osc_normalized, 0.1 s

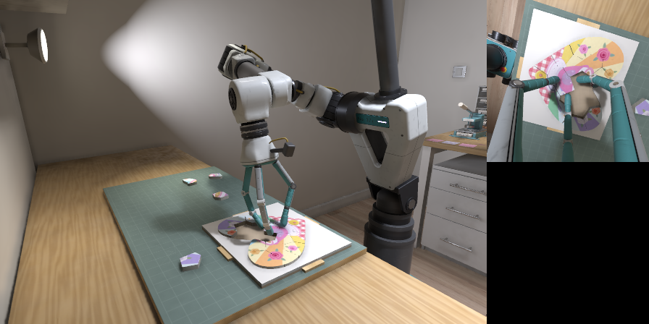R 545 107 841, -8 19 -98, 99 -12 -11, 41, tips 0 -27 200, 23 14 199, -23 14 199. Base. Camera 850 628 1169, -40 -87 -28, -90 43 -3

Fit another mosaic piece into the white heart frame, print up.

[0.001, 0.002, 0.019, 0.000, 0.000, 0.000, 0.53, 0.000, 0.000, 0.000, 0.000, 0.000, 0.000, 0.000, 0.000, 0.000, 0.000, 0.000, 0.000]
